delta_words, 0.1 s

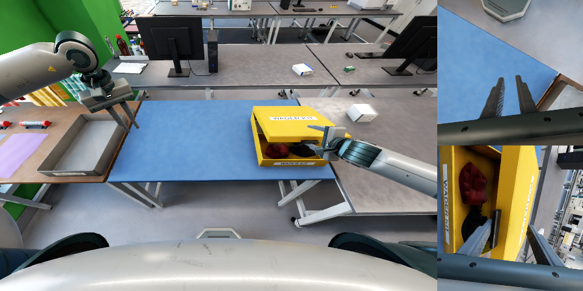R 435 539 443, -1 62 79, 0 -79 62, 74. L -333 411 380, 0 100 0, -79 0 -61, 24. Base. Head 0 54. Camera 788, 0 81 58, 100 0 0

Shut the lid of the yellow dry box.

R down 18 near 8 tipaway 1 close 1 L right 0 tipaway 0
